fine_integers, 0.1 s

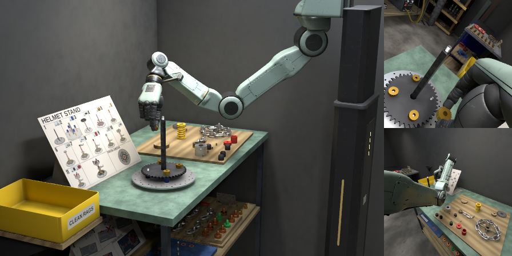R 539 435 188, -5 5 -100, -26 96 6, 9, tips 20 37 148, 21 75 150, 9 54 76, -14 51 67. Camera -607 2163 763, 48 -84 -27, -87 -49 0
53929,43530,18803,4055,-30662,-852,883,1962,3669,14802,2088,7510,14963,850,5413,7580,-1351,5112,6712

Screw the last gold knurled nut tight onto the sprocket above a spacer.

52310,48353,19756,5764,-30216,-651,0,2157,5251,14319,2327,5927,14467,848,5374,7600,-1349,5116,6704
